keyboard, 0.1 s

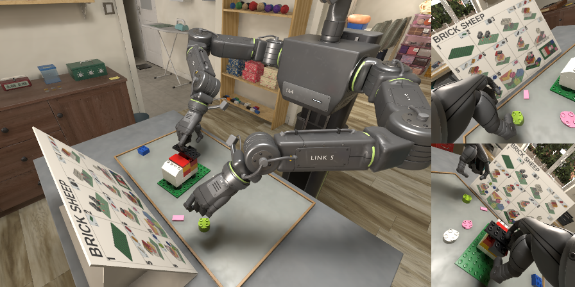R -73 422 562, 3 100 -3, -63 -1 -78, 27, tips 13 12 90, 13 67 92, 5 37 62, -9 34 56, -18 33 50. L -24 429 339, -15 96 25, 86 0 52, 27, tips 13 -12 91, 13 -67 92, 6 -36 62, -9 -34 55, -18 -32 50. Base. Camera 535, 1 59 81, 100 -1 0

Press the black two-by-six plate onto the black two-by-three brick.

R> r5
